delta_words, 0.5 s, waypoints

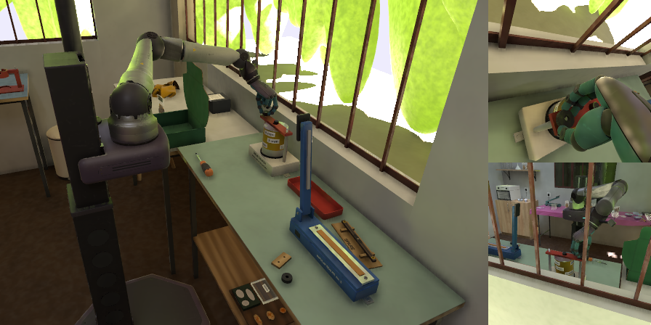R 110 601 1484, -1 100 1, 94 1 -34, 21, tips 14 29 124, 24 65 125, 6 65 125, -10 43 56, -22 42 51. Base. Camera 803, 2 50 87, 100 -3 0

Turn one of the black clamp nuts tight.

R right 1 tipnear 1 cw 55 close 15t503516496i499493498m500493498r500500500l501499501 B500500500
